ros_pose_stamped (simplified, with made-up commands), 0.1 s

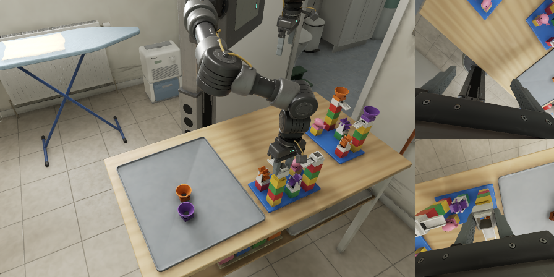R 514 -443 200, 0 0 -100, -52 -85 0, 37. L 317 -11 411, 0 0 -100, 0 -100 0, 110. Base. Camera 656 -1144 953, -39 62 -68, 85 53 1
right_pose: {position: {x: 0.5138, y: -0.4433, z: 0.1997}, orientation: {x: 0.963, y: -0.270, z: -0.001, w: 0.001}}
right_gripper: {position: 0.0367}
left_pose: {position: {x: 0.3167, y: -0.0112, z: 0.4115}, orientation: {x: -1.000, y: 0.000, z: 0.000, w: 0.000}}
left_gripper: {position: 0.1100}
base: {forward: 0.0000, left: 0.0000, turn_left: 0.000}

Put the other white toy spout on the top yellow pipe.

right_pose: {position: {x: 0.5132, y: -0.4445, z: 0.1871}, orientation: {x: 0.963, y: -0.270, z: 0.000, w: 0.001}}
right_gripper: {position: 0.0268}
left_pose: {position: {x: 0.3168, y: -0.0116, z: 0.4115}, orientation: {x: -1.000, y: 0.000, z: 0.000, w: 0.000}}
